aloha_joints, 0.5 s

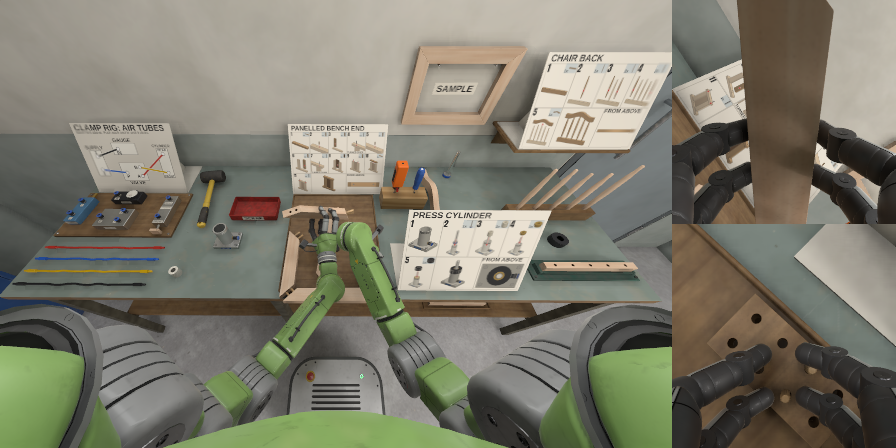R joints -24 -13 40 80 117 119 -66, 493 -120 51, 28 -29 -92, -72 -70 0, 16, tips 19 -16 146, 18 16 147, -18 16 147, -18 -16 147. L joints -34 -11 17 77 56 52 64, 592 49 166, 98 13 15, -6 -53 84, 37, tips 19 25 146, 18 -28 146, -18 -27 146, -18 25 145. Torso joints 762. Base. Head 0 54. Camera 105 0 780, 59 0 -81, 0 -100 0
[-0.598, -0.193, 0.296, 1.351, 0.985, 0.901, 1.121, 0.29, 0.019, 0.025, 0.146, 0.018, -0.028, 0.146, -0.018, -0.027, 0.146, -0.018, 0.025, 0.145, -0.414, -0.229, 0.695, 1.389, 2.044, 2.085, -1.147, 0.13, 0.019, -0.016, 0.146, 0.018, 0.016, 0.147, -0.018, 0.016, 0.147, -0.018, -0.016, 0.147, 0.762, 0.000, 0.000, 0.000, 0.001, 0.944]

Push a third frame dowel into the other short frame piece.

[-0.598, -0.193, 0.296, 1.351, 0.986, 0.901, 1.120, 0.17, 0.019, -0.010, 0.129, 0.018, 0.022, 0.118, -0.018, 0.022, 0.118, -0.018, -0.022, 0.117, -0.417, -0.225, 0.693, 1.383, 2.037, 2.084, -1.146, 0.05, 0.019, -0.011, 0.146, 0.018, 0.011, 0.147, -0.018, 0.011, 0.146, -0.018, -0.011, 0.147, 0.762, 0.000, 0.000, 0.000, 0.002, 0.943]
